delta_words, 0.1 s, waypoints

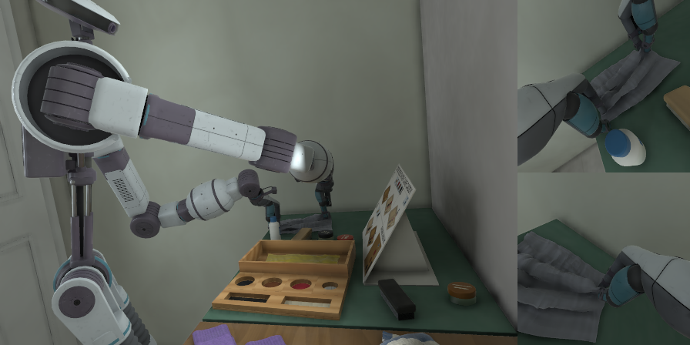R 230 428 1444, 2 100 -1, 28 0 96, 0, tips 20 47 153, 26 65 155, 9 56 79. L 8 451 1403, 5 100 -2, -39 0 -92, 8, tips 21 -40 153, 23 -81 155, 8 -54 93. Base. Camera 475, -2 15 99, 99 13 0

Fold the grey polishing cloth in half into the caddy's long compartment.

R right 0 cw 1t503512496i502485494m500500500 L right 2 up 29 away 6 tipaway 0 close 2t500500499i500504501m500500500 B500500501
